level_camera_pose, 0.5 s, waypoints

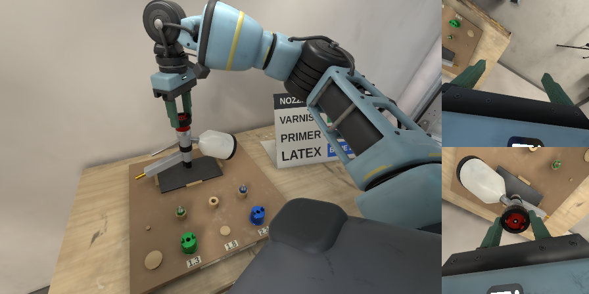R -104 229 427, 1 100 0, -40 0 -92, 51. L -312 39 -40, 0 100 0, -70 0 -71, 110. Base. Head -46 38. Camera 458, 0 61 79, 100 0 0
R474557357501600500460500408051 L422510240500600500430500429110 B500500500 E500500

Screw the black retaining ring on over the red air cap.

R474558357501600500460500408041
